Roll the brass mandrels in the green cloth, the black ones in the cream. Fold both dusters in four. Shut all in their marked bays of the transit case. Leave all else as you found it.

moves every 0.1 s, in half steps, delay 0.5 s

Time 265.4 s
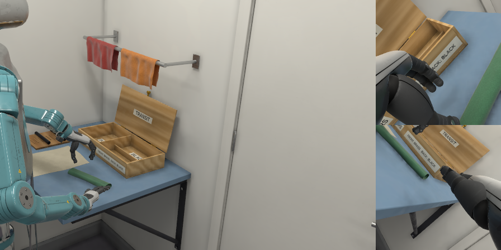C520 R432711567514591539529458586030t556604575i526643597m504654602e400641469 L406695642506600503416506446053t515485625i521418626m504416626e316648661

L510530489499480502500
L507534492500486500500
L505536493500490500500
L503534497500492500500
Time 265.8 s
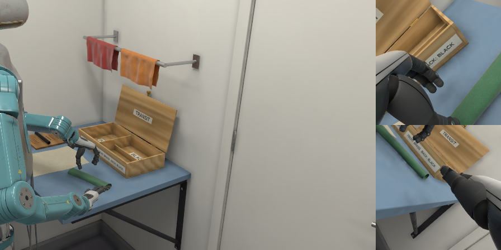C520 R432711567514591539529458586030t556604575i526643597m504654602e400641469 L411699637502600502429502430054t515488625i521419626m504418626e325654649

L501528496500492500500
L501516498
hold
hold
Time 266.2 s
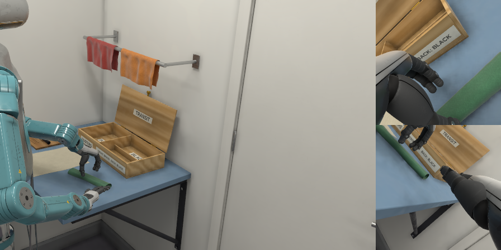C520 R432711567514591539529458586030t556604575i526643597m504654602e400641469 L414706635500600500441500419055t515488624i521418626m504418626e330656642

hold
hold
L500502500
hold
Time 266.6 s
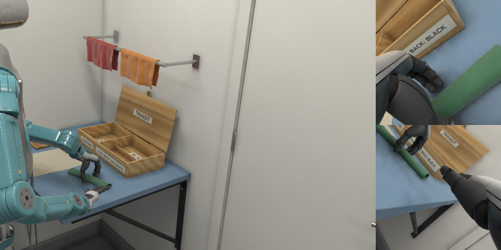C520 R432711567514591539529458586030t556604575i526643597m504654602e400641469 L414712634500600500445500416055t515488624i521418626m504418626e332657638

L500502500
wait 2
Lt500497500i500503500m500503500
Lt500495500i500505500m500505500
Lm500505500
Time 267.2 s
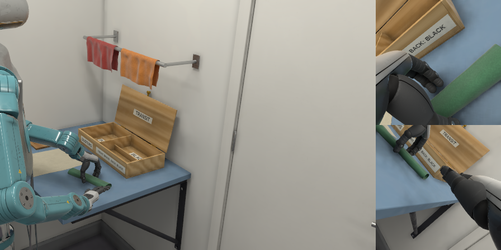C520 R432711567514591539529458586030t556604575i526643597m504654602e400641469 L414712634500600500445500417055t515488624i521418626m504418626e331657638

Lt500495500i500505500m500505500
Lt500496500i500505500m500506500
Lt500496500i500505500m500506500
Lt500496500i500505500m500506500
Lt500495500i500506500m500506500
Lt500495500i500506500m500506500
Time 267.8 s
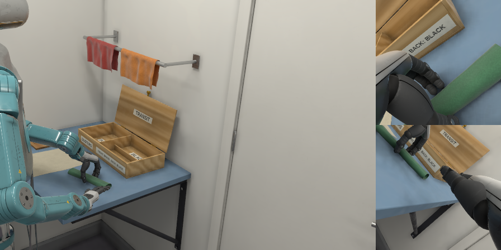C520 R432711567514591539529458586030t556604575i526643597m504654602e400641469 L414712634500600500445500416046t515484625i521422626m504423626e331657638

Lt500494500i500506500m500506500
Lt500498499i500506499m500507499
Li500507499m500507499
Lm500502499
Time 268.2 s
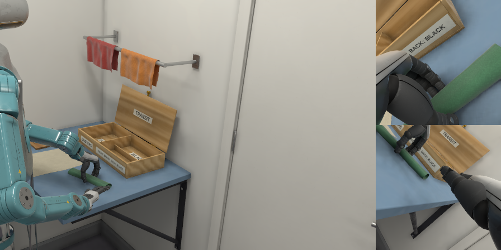C520 R432711567514591539529458586030t556604575i526643597m504654602e400641469 L414712634500600500445500417038t515482625i521428626m504430626e331657638

Lt500497500i500506500
Lt500496500i500501500m500502499
Lt501490499i500505499m500505499
Lt501482497i499510497m500507498
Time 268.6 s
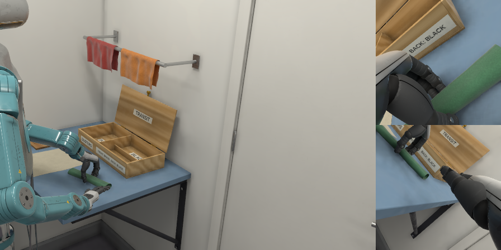C520 R432711567514591539529458586030t556604575i526643597m504654602e400641469 L414712634500600500445500416035t515484625i521433626m504433626e332657638

Lt502478496i499513496m500509497
hold
hold
L500498500
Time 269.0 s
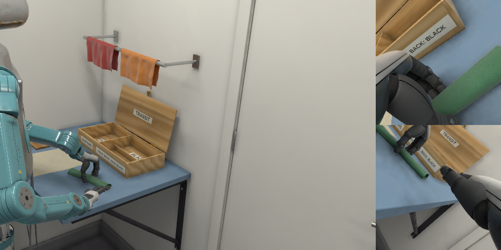C520 R432711567514591539529458586030t556604575i526643597m504654602e400641469 L414712634500600500445500416036t515485625i521434626m504434626e332657638

Lt501478496i500513496
L500494500
L500492500e501498509
L500488500
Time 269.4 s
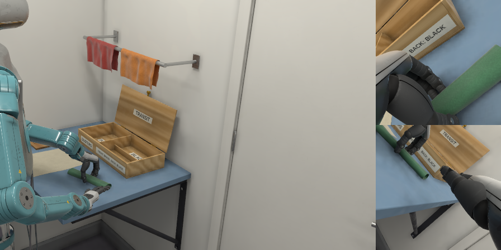C520 R432711567514591539529458586030t556604575i526643597m504654602e400641469 L414712634500600500445500417034t515484625i521435626m504434626e331657638

L502486501m501509497
L503486499
L502486501
L500486500i499514496
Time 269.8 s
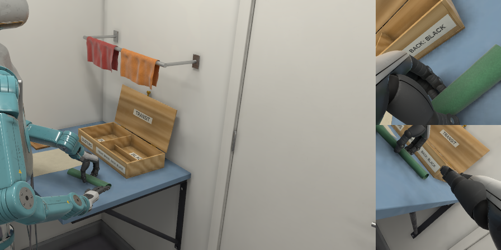C520 R432711568514591539529458586030t556604575i526643597m504654602e400641469 L414712634499600500445500417034t515484625i522435626m504434626e331657638

L500484500
L500486500
L500490500
hold
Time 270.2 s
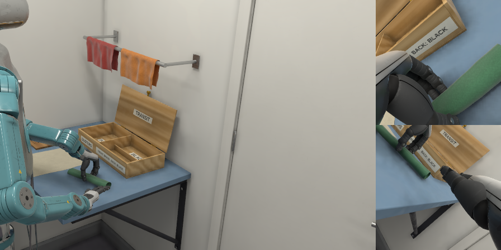C520 R432711568514591539529458586030t556604575i526643597m504654602e400641469 L414710634500600500445500417035t515484625i522435626m504435626e332657640

hold
L500496500
hold
hold
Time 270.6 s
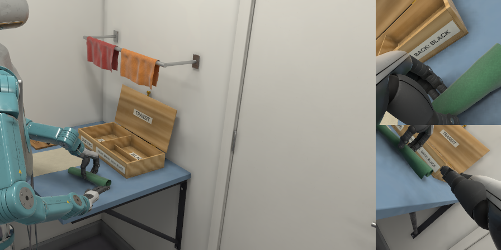C520 R432711567514591539529458586030t556604575i526643597m504654602e400641469 L414708634500600500445500417034t515484625i522435626m505435626e332657640

L502482501
L503470503
L504464508
L505464510
L507462511
L508462513
L510466519500504500500
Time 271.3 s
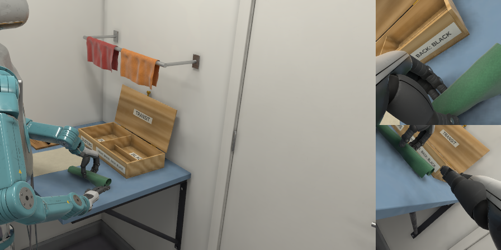C520 R432711568514591539529458586030t556604575i526643597m504654602e400641469 L414706634500600500445500416034t515484625i522435626m505435626e332657640

L512470521500506500500
L514470526500508500500e509486529
L518470534500510500500
L520472541500510500500
